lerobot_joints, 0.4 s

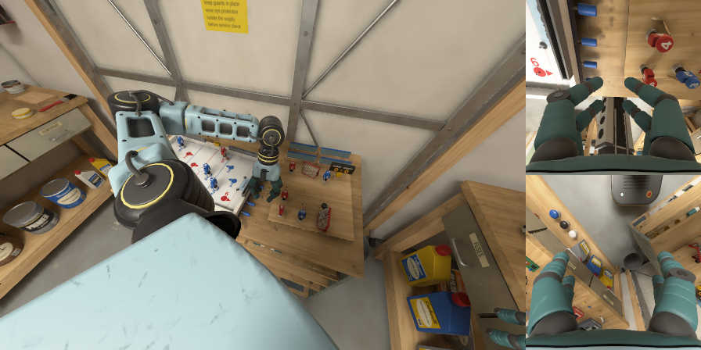R joints -18 134 35 127 -50 73 142, 358 -201 290, 0 0 -100, 0 100 0, 112, tips 19 -66 131, 19 66 131, -19 66 131, -19 -66 131. L joints 98 93 -112 129 -87 84 -17, 298 326 110, -18 -13 -97, 60 -80 -1, 27, tips 18 22 131, 19 -21 131, -19 -22 131, -19 21 131. Torso joints 766. Base. Head 53 50. Camera 98 63 601, 38 52 -77, 80 -60 0
{"right_j1.pos": -18.0, "right_j2.pos": 134.1, "right_j3.pos": 35.3, "right_j4.pos": 126.8, "right_j5.pos": -50.2, "right_j6.pos": 73.4, "right_j7.pos": 141.6, "right_grip.pos": 100, "right_thumb_x.pos": 18.6, "right_thumb_y.pos": -65.8, "right_thumb_z.pos": 131.2, "right_index_x.pos": 18.6, "right_index_y.pos": 65.7, "right_index_z.pos": 131.2, "right_middle_x.pos": -18.6, "right_middle_y.pos": 65.7, "right_middle_z.pos": 131.2, "right_ring_x.pos": -18.6, "right_ring_y.pos": -65.7, "right_ring_z.pos": 131.2, "left_j1.pos": 98.4, "left_j2.pos": 93.1, "left_j3.pos": -112.2, "left_j4.pos": 129.5, "left_j5.pos": -87.0, "left_j6.pos": 83.9, "left_j7.pos": -17.4, "left_grip.pos": 24, "left_thumb_x.pos": 18.4, "left_thumb_y.pos": 21.8, "left_thumb_z.pos": 131.3, "left_index_x.pos": 18.6, "left_index_y.pos": -21.1, "left_index_z.pos": 131.3, "left_middle_x.pos": -18.6, "left_middle_y.pos": -21.6, "left_middle_z.pos": 131.4, "left_ring_x.pos": -18.6, "left_ring_y.pos": 21.2, "left_ring_z.pos": 131.2, "t1.pos": 765.6, "forward.pos": 0.0, "left.pos": 0.0, "turn_left.pos": 0.0, "pan.pos": 53.4, "tilt.pos": 49.9}

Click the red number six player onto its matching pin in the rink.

{"right_j1.pos": -17.9, "right_j2.pos": 134.0, "right_j3.pos": 35.2, "right_j4.pos": 127.1, "right_j5.pos": -50.2, "right_j6.pos": 73.5, "right_j7.pos": 141.7, "right_grip.pos": 100, "right_thumb_x.pos": 18.6, "right_thumb_y.pos": -65.8, "right_thumb_z.pos": 131.2, "right_index_x.pos": 18.6, "right_index_y.pos": 65.7, "right_index_z.pos": 131.2, "right_middle_x.pos": -18.6, "right_middle_y.pos": 65.7, "right_middle_z.pos": 131.2, "right_ring_x.pos": -18.6, "right_ring_y.pos": -65.7, "right_ring_z.pos": 131.2, "left_j1.pos": 94.7, "left_j2.pos": 78.0, "left_j3.pos": -112.1, "left_j4.pos": 125.9, "left_j5.pos": -81.3, "left_j6.pos": 76.6, "left_j7.pos": -7.9, "left_grip.pos": 24, "left_thumb_x.pos": 18.4, "left_thumb_y.pos": 22.1, "left_thumb_z.pos": 130.5, "left_index_x.pos": 18.6, "left_index_y.pos": -21.1, "left_index_z.pos": 131.4, "left_middle_x.pos": -18.6, "left_middle_y.pos": -21.7, "left_middle_z.pos": 130.5, "left_ring_x.pos": -18.6, "left_ring_y.pos": 21.1, "left_ring_z.pos": 130.3, "t1.pos": 765.6, "forward.pos": 0.0, "left.pos": 0.1, "turn_left.pos": 0.0, "pan.pos": 53.2, "tilt.pos": 50.0}
